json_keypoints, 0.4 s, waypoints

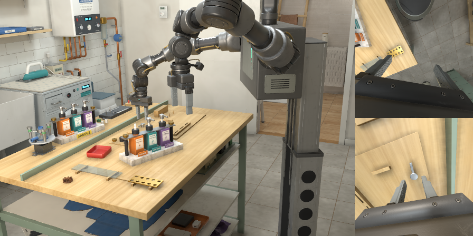R 621 -466 65, 0 0 -100, 87 -50 0, 41. L 420 291 335, 0 0 -100, -39 92 0, 110. Base. Camera 454 1598 709, -1 -95 -30, -100 2 -3
{"right": {"points": [620.9, -466.1, 185.0, 594.8, -450.4, 65.0, 647.2, -480.7, 65.0]}, "left": {"points": [420.0, 291.2, 455.0, 395.1, 351.2, 335.0, 445.6, 231.4, 335.0]}, "base": [0.0, 0.0, 0.000]}

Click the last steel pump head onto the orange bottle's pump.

{"right": {"points": [621.4, -464.8, 171.3, 599.4, -444.2, 51.2, 644.0, -485.1, 51.3]}, "left": {"points": [419.8, 291.5, 454.9, 394.9, 351.5, 334.9, 445.4, 231.7, 334.9]}}
